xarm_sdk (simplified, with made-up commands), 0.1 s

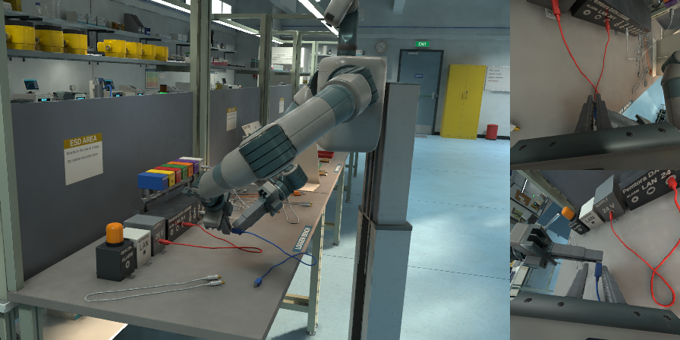R 390 126 918, 72 38 -58, -21 -68 -71, 32. L 428 119 909, -20 -68 -71, -21 -68 70, 7. Base. Camera 392 1532 1405, -3 -98 -21, -100 3 4
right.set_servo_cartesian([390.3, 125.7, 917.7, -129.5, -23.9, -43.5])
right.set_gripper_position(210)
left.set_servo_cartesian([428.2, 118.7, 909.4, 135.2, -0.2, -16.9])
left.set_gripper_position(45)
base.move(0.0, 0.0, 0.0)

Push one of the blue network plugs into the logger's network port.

right.set_servo_cartesian([390.0, 125.9, 917.7, -129.1, -23.7, -43.6])
right.set_gripper_position(0)
left.set_servo_cartesian([428.1, 118.7, 909.5, 135.2, -0.2, -16.9])
left.set_gripper_position(0)
base.move(0.0, -0.1, 0.0)
